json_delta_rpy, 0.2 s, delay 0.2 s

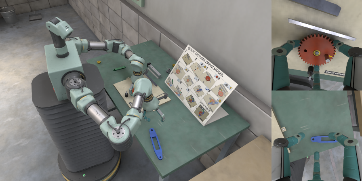R 421 -395 134, 30 -15 -94, -60 -79 -7, 75, tips 0 -46 147, 39 23 146, -39 22 146. L 446 -50 19, 0 0 -100, 80 -60 0, 99, tips 0 58 147, 50 -29 147, -49 -29 146. Base. Camera 55 -1043 1057, 25 67 -70, 93 -36 -1

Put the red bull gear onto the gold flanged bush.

{"left": {"grip": 0.59, "thumb": {"thumb_x": 0.0, "thumb_y": 6.0, "thumb_z": 0.9}, "index": {"index_x": 7.1, "index_y": -4.6, "index_z": 2.0}, "middle": {"middle_x": -7.6, "middle_y": -3.6, "middle_z": 3.0}}}
